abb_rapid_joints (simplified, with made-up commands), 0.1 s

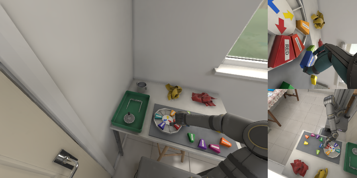R joints 49 38 56 130 64 -55 -99, 471 -72 57, -1 -56 -83, 100 -2 0, 30, tips 12 10 105, 12 67 106, 5 38 53. Torso joints 507. Base. Camera 19 182 704, 70 21 -69, 29 -96 0
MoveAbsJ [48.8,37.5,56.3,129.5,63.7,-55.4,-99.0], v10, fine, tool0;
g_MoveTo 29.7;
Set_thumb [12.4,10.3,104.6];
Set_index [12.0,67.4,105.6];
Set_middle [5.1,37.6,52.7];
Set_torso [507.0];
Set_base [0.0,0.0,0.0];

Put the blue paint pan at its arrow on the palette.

MoveAbsJ [53.4,32.3,60.9,132.1,64.3,-49.4,-102.9], v300, fine, tool0;
g_MoveTo 14.1;
Set_thumb [13.6,25.3,102.6];
Set_index [13.7,51.7,103.6];
Set_middle [5.1,37.7,52.6];
Set_base [0.0,0.1,0.0];
